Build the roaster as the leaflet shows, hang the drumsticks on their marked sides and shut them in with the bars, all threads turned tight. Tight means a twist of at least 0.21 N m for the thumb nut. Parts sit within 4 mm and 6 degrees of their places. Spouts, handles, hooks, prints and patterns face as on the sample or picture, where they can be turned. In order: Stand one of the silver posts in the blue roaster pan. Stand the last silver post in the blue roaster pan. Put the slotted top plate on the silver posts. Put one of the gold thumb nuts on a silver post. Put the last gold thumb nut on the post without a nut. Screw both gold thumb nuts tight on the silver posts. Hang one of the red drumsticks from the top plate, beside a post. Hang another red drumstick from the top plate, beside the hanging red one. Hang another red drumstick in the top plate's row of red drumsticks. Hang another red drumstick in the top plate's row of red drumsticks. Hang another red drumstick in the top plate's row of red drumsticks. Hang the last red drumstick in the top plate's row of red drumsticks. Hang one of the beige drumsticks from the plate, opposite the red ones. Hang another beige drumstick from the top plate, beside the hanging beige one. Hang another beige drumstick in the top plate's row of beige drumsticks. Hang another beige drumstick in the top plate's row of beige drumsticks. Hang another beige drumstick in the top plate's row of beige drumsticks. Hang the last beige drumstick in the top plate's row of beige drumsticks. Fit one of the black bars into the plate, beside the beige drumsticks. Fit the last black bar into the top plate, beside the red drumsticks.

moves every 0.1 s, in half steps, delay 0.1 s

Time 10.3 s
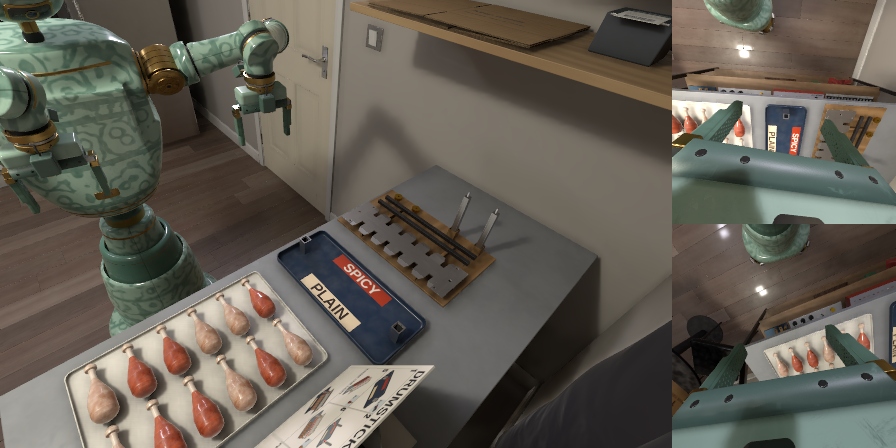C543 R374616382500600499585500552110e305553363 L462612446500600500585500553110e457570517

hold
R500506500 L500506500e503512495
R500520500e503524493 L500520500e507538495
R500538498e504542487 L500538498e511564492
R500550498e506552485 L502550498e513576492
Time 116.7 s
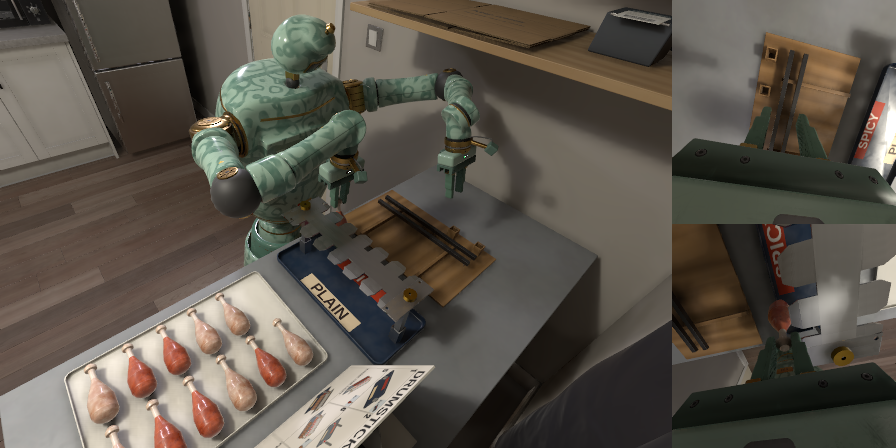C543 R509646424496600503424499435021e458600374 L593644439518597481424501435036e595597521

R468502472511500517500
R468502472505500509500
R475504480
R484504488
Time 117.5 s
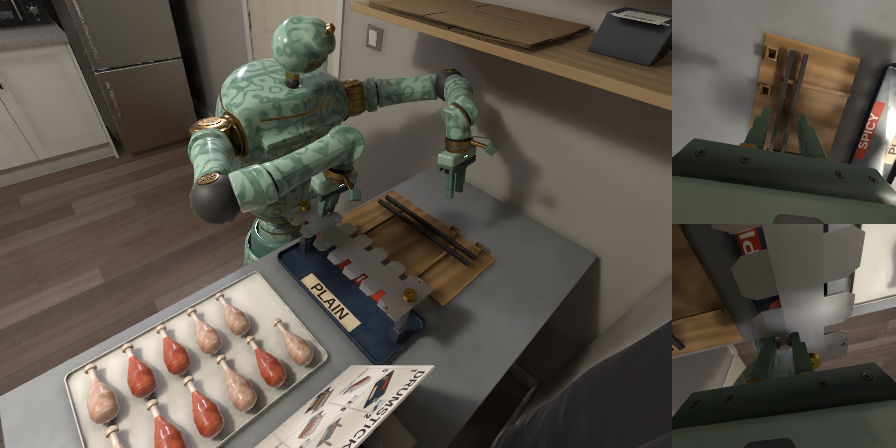C543 R501647417485598509425495434021e451601371 L593644439518597481424501435036e595597521

hold
hold
R498500502
R498494502
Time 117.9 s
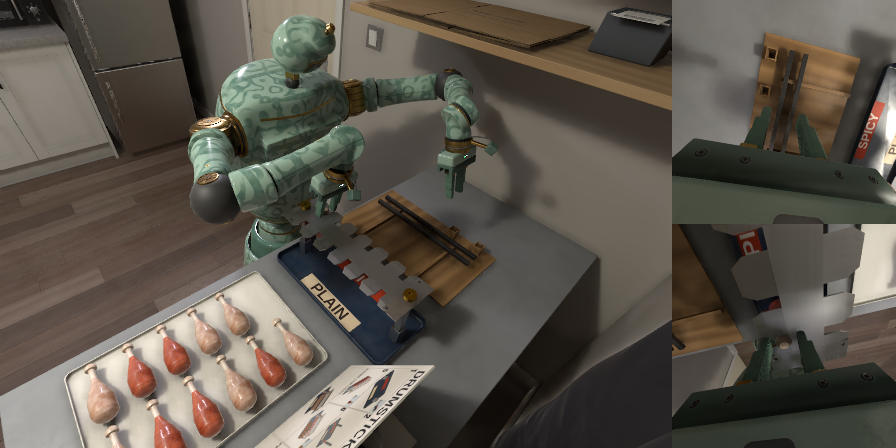C543 R501647417485598509425495434036e451601371 L593644439518597481424501435036e595597521

R498482500
R491468493
R475458483
R455464468500500498500
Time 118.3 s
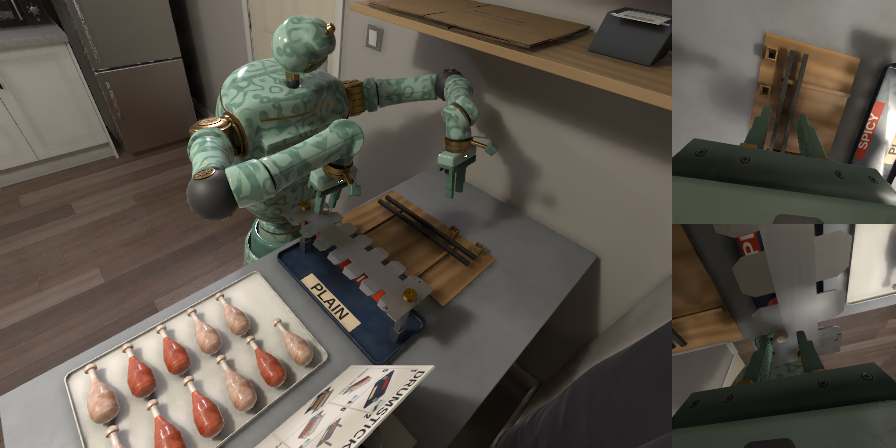C543 R498640415485598509425495434036e448597371 L593644439518597481424501435036e595597521

R432480450497500496500
R416494438497500496500
R407500435497500496500
R407506435497500496500
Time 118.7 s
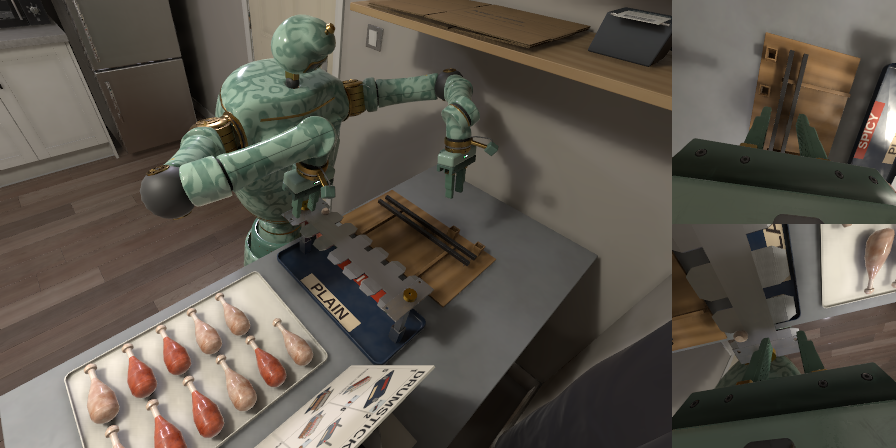C543 R480639402489599508425497434036e425597369 L593644439518597481424501435036e595597521

R409512435
R409520435496500499500
R411528434495500497500
R411532434495500497500
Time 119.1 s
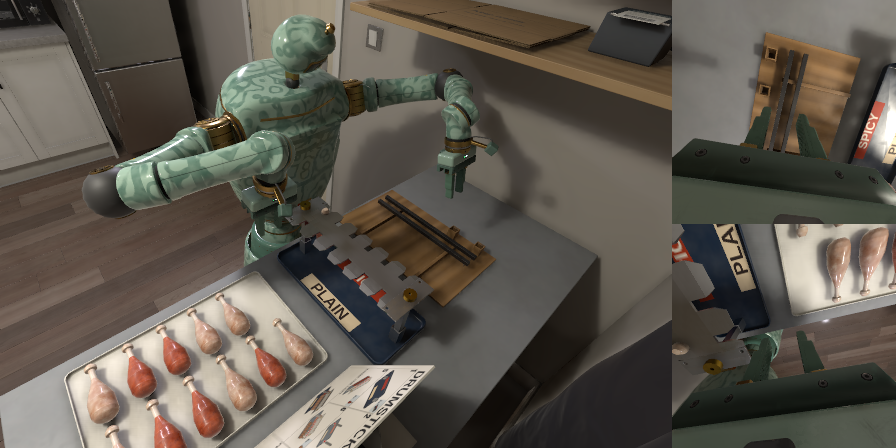C543 R461644388492599506424498435036e399602374 L593644439518597481424501435036e595597521

R411534434
R411534434496500499500
R411534434495500497500
R411534434495500497500
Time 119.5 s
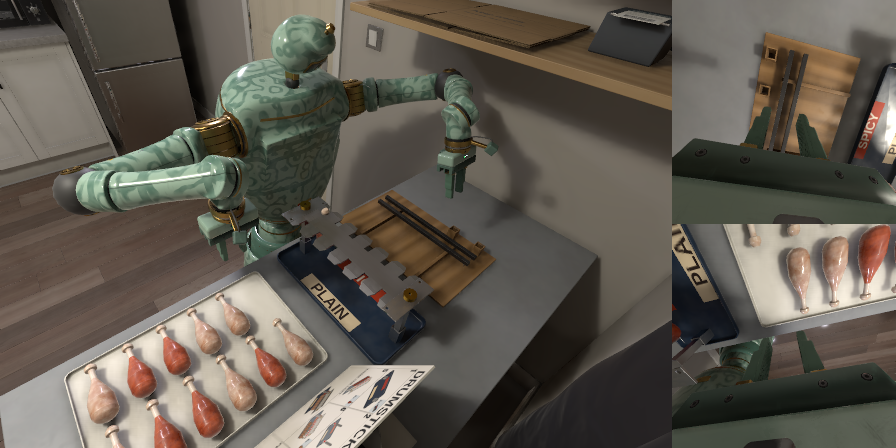C543 R445650376494600505424498435036e378610385 L593644439518597481424501435036e595597521

R411534434
R411534434496500499500
R411534434495500497500
R411534434495500497500e462522546
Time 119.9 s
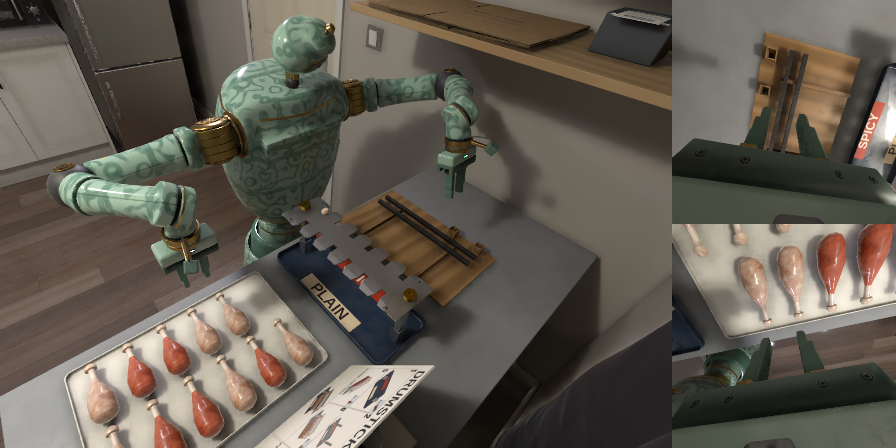C543 R424658361497600503424499435036e367616397 L593644439518597481424501435036e595597521

R414536436e471518539
R425544444496500499500e480518529 Le500504500
R445556458495500497500
R468556474
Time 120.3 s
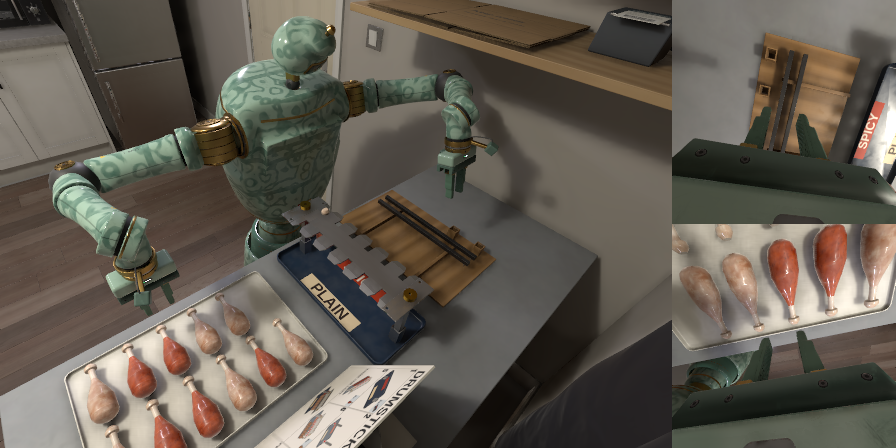C543 R411667352499600501424500435036e362620404 L593644439518597481424501435036e595598521

R484548488
R495530497498500500500
R500512500
hold
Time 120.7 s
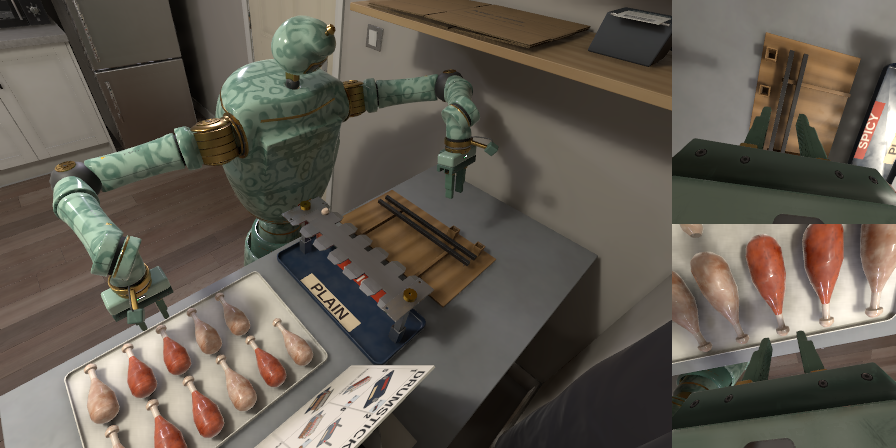C543 R409674351499600500424500435036e361621405 L593644439518597481424501435036e595598521

hold
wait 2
R500510502
R500524502
R498540502
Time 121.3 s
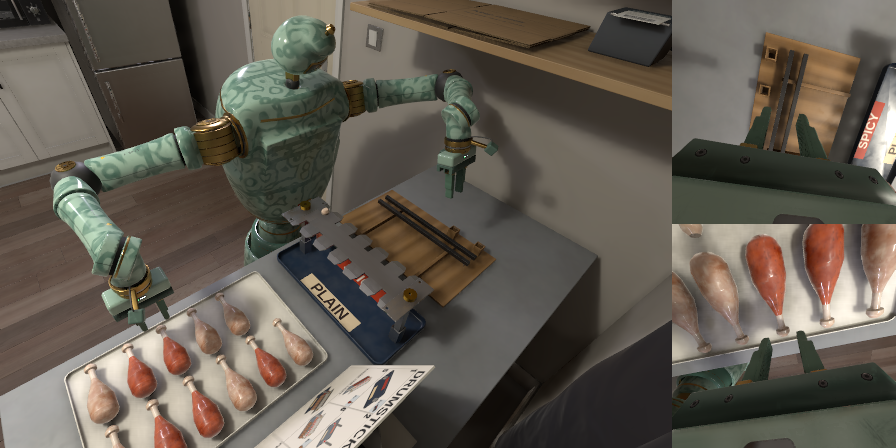C543 R409677351499600500424499435036e361621405 L593644439518597481424501435036e595598521

R499550504e501512504
R501544504e501516504
R500528502e498506502
R498512500e498498502
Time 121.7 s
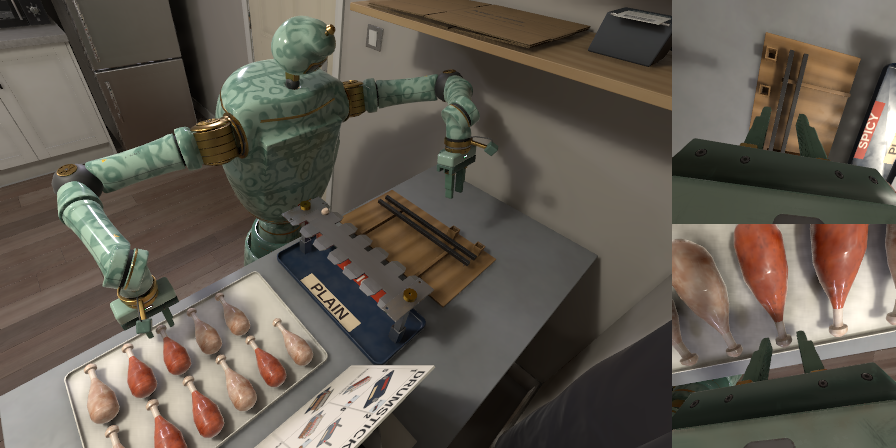C543 R409685351499600500424500434036e362623405 L593643439518597481424501435036e595597521

hold
hold
hold
R500500500500500500465
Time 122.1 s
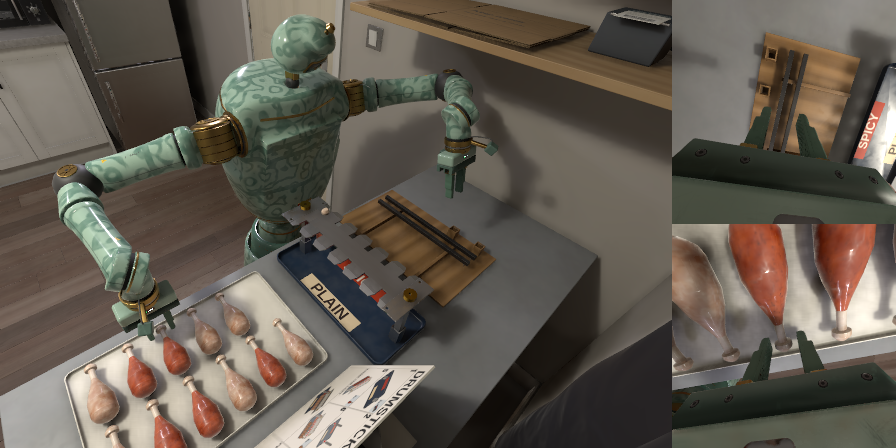C543 R409686351499600500424499435036e361623405 L593644439518597481424501435036e595598521

hold
hold
hold
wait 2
R504486497500500500507
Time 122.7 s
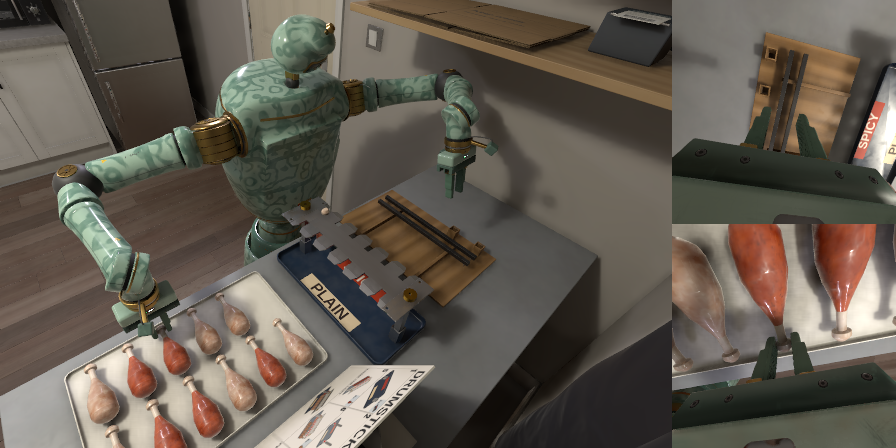C543 R409686351499600500424499435020e362623405 L593644439518597481424501435036e595598521

R507468493
R515442482
R522420472
R529408465500500500507
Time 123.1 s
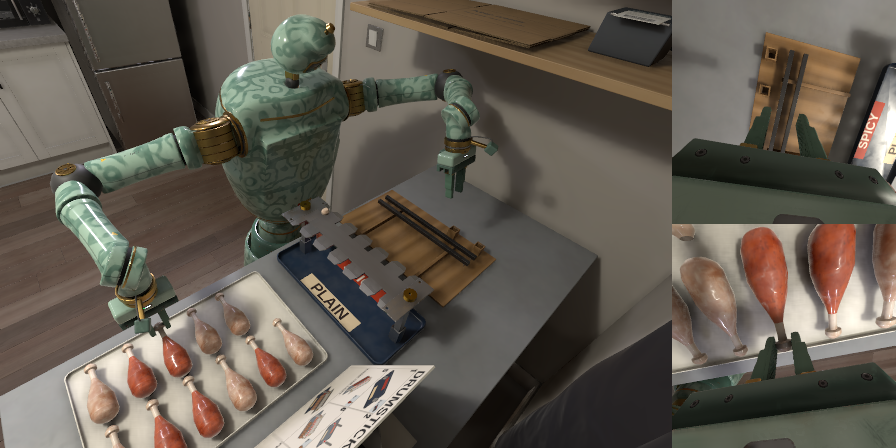C543 R412675347499600500424500435021e364620401 L593644439518597481424501435036e595598521

R535406460
R533406463
R530404471
R533408493
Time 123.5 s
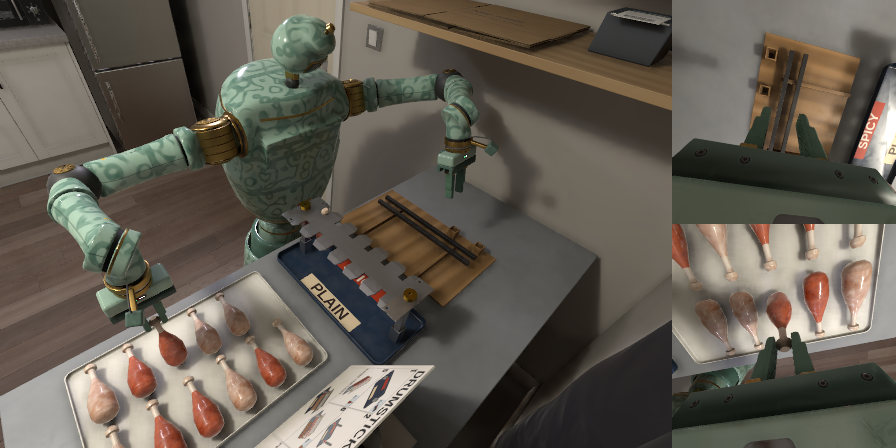C543 R418655340499600500424500435021e371614392 L593644439518597481424501435036e595598521

R541416514
R554432536
R569446554
R576452561
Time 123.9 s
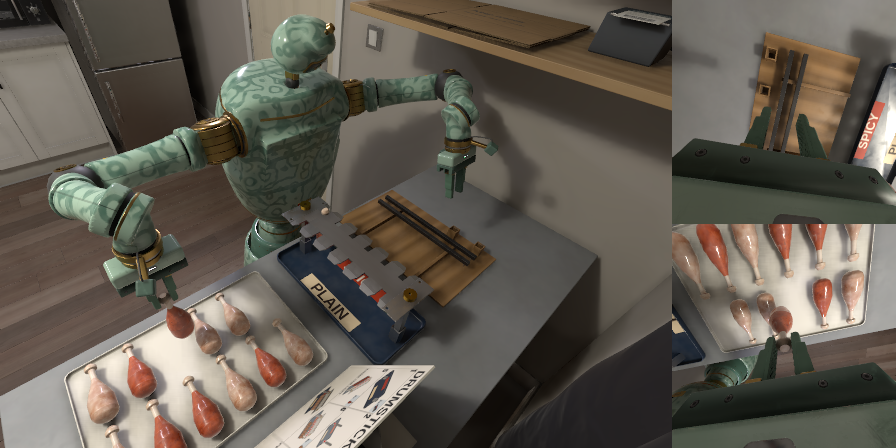C543 R430640346499600499424499435021e376610386 L593644439518597481424501435036e595598521

R578452565
R580454565e539466474 Le502500500
R580454565
R578452565
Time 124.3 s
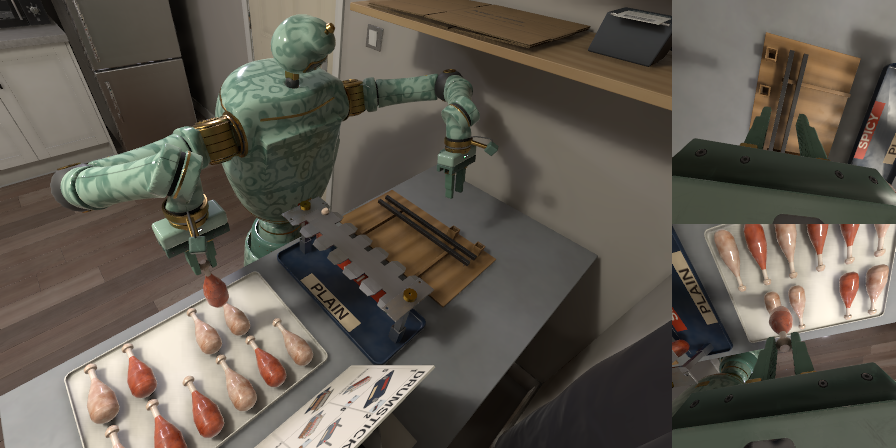C543 R447630359499600499424499435021e385604380 L593644439518597481424501435036e595598521

R578454565
R580454565
R578454563e571460477
R578454565e576456483
